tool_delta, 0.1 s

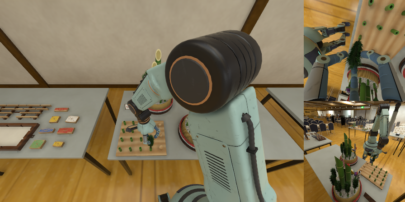R -8 610 284, 19 97 -14, 28 9 96, 39, tips 0 -28 147, 23 13 147, -24 13 148. Base. Camera 817, 0 73 68, 100 0 0

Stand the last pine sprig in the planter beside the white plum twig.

R500500501500500500481t500514495i483491492m518490491
